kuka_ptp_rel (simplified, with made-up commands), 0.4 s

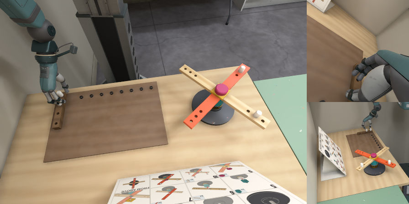R joints 5 58 132 -46 0, 458 -16 88, 0 0 -100, 100 -9 0, 32, tips 15 23 124, 24 70 126, 6 70 125. Torso joints 820. Base. Camera 774 392 605, -51 -9 -86, -9 99 -5

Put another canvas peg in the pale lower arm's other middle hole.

PTP_REL {A1 4.53, A2 0.68, A3 -2.02, A4 1.01, A5 0.39}
GRIP(32.0)
